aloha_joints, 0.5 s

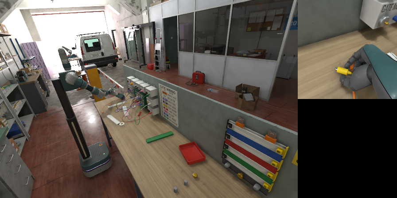R joints 42 -1 -76 55 -6 -62 133, 623 120 875, 36 39 -85, 71 -71 -2, 11, tips 15 28 124, 15 65 125, 6 43 74, -10 40 66, -21 39 59. Torso joints 886. Base. Camera 80 -1814 1763, 40 80 -44, 86 -49 -11
[0.741, -0.023, -1.332, 0.960, -0.107, -1.084, 2.324, 0.11, 0.015, 0.028, 0.124, 0.015, 0.065, 0.125, 0.006, 0.043, 0.074, -0.010, 0.040, 0.066, -0.021, 0.039, 0.059, 0.886, 0.000, 0.000, 0.000]

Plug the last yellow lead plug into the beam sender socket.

[0.740, -0.024, -1.332, 0.956, -0.105, -1.081, 2.324, 0.04, 0.015, 0.032, 0.125, 0.015, 0.059, 0.126, 0.006, 0.043, 0.074, -0.010, 0.040, 0.067, -0.021, 0.038, 0.060, 0.886, 0.000, 0.000, 0.000]
